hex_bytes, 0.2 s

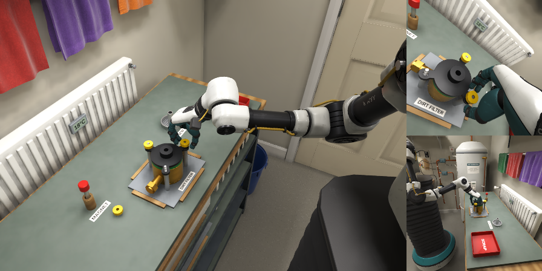R -45 627 657, 0 100 0, -88 0 48, 35, tips 15 22 124, 23 71 125, 7 72 125, -10 40 66, -21 39 59. Base. Camera 756, 1 67 74, 100 -2 0

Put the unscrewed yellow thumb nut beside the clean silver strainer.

800800800800800800BD37F88488008007BF8008017C4800800800800800800800800800800
